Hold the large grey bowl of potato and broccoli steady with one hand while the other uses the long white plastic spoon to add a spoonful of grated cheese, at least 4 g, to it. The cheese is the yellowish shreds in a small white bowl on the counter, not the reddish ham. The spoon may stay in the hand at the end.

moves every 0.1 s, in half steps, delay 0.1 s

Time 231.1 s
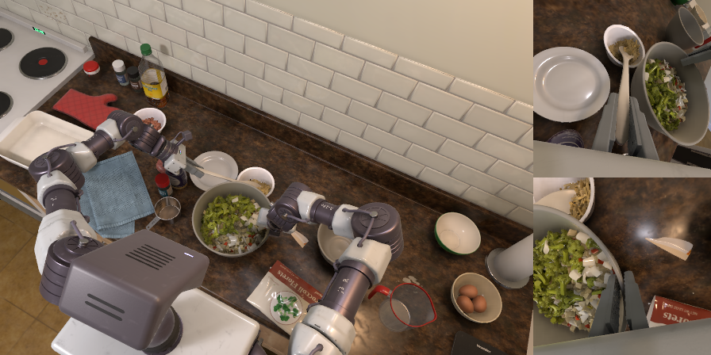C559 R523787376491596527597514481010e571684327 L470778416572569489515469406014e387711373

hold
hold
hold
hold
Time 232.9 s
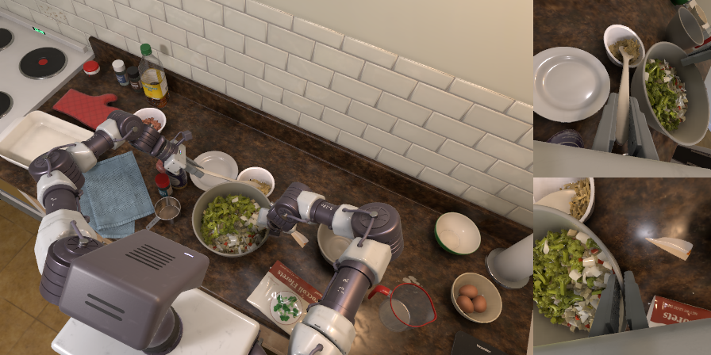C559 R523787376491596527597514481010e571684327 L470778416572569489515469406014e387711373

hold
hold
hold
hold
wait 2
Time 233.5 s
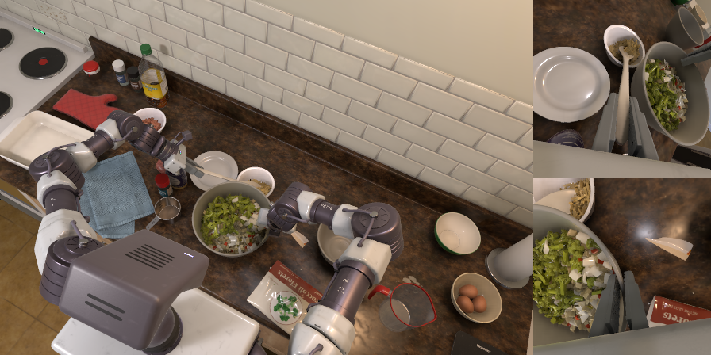C559 R523787376491596527597514481010e571684327 L470778416572569489516469406014e387711373

hold
hold
hold
hold
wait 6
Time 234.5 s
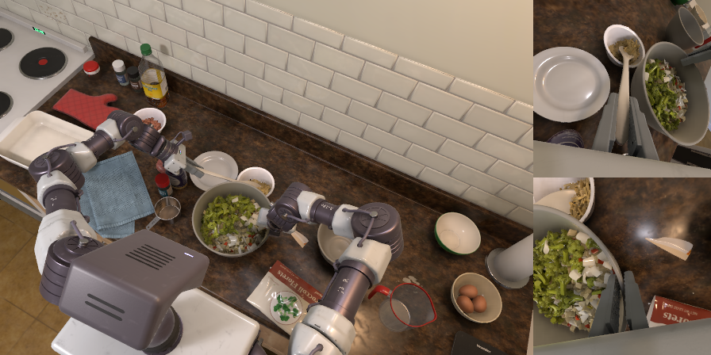C559 R523787376491596527597514481010e571684327 L470778416572569489516469406014e387711373

hold
hold
hold
hold
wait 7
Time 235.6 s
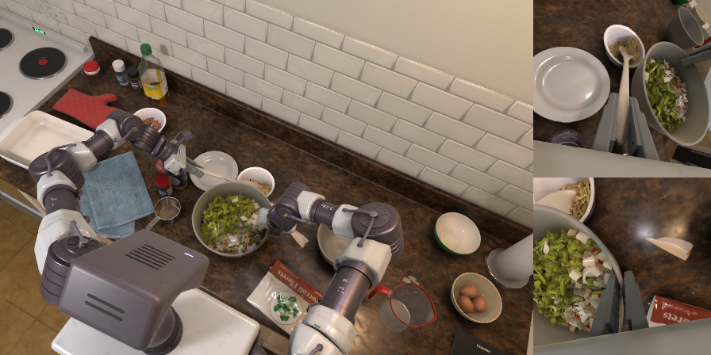C559 R523787376491596527597514481010e571684327 L470778416572569489516469406014e387711373

hold
hold
hold
hold
hold
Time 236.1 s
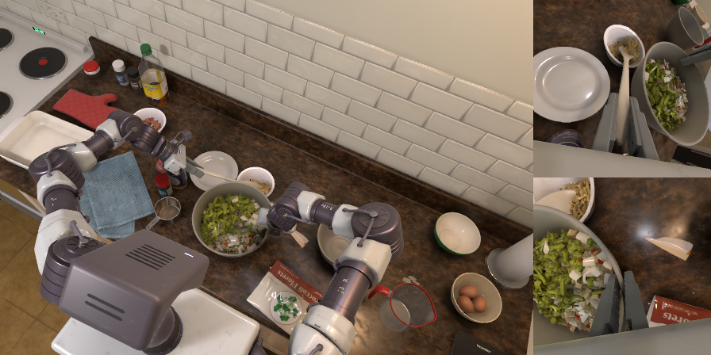C559 R523787376491596527597514481010e571684327 L470778416572569489516469406014e387711373

hold
hold
hold
hold
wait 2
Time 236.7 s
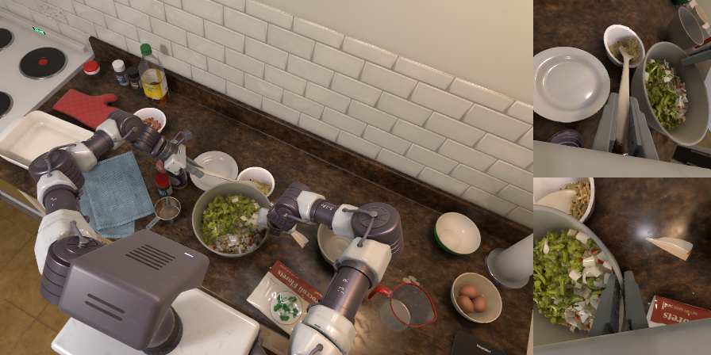C559 R523787376491596527597514481010e571684327 L470778416572569489516469406014e387711373

hold
hold
hold
hold
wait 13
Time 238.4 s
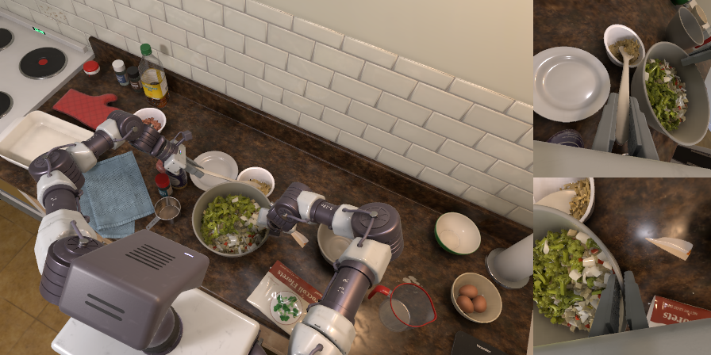C559 R523787376491596527597514481010e571684327 L470778416572569489516469406014e387711373

hold
hold
hold
hold
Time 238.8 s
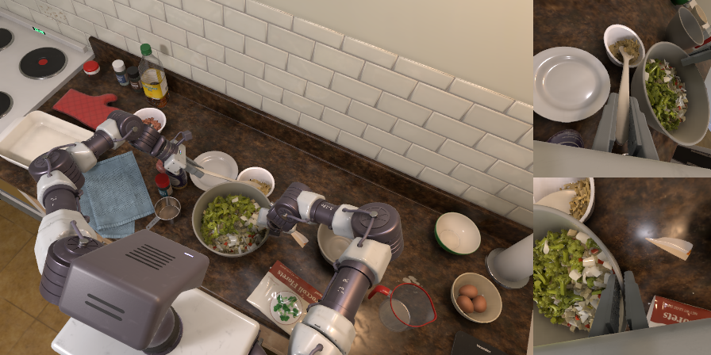C559 R523787376491596527597514481010e571684327 L470778416572569489516469406014e387711373

hold
hold
hold
hold
hold
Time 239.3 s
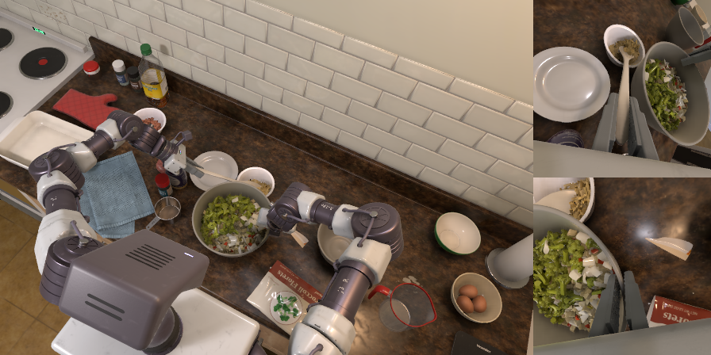C559 R523787376491596527597514481010e571684327 L470778416572569489516469406014e387711373

hold
hold
hold
hold
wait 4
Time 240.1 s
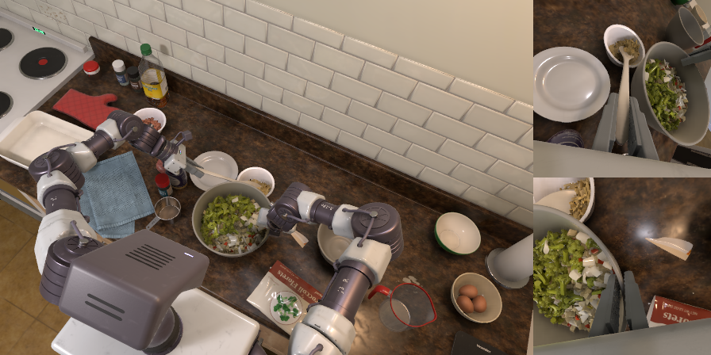C559 R523787376491596527597514481010e571684327 L470778416572569489516469406014e387711373

hold
hold
hold
hold
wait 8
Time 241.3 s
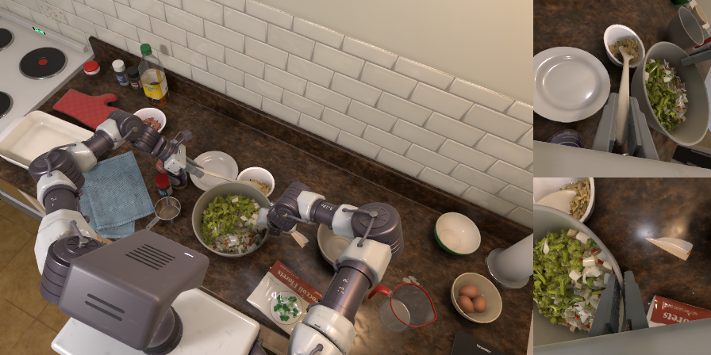C559 R523787376491596527597514481010e571684327 L470778416572569489516469406014e387711373

hold
hold
hold
hold
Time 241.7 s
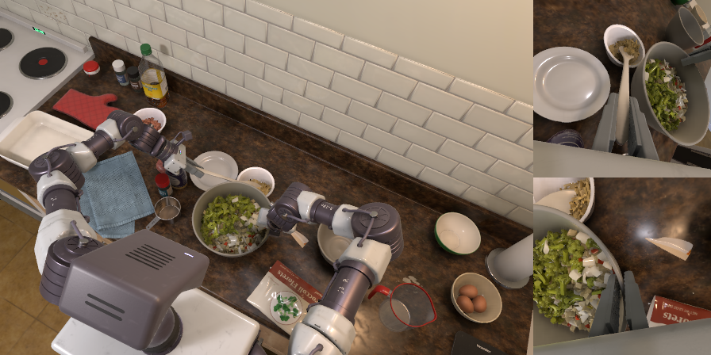C559 R523787376491596527597514481010e571684327 L470778416572569489516469406014e387711373

L501498497499500498500
hold
hold
L502496495
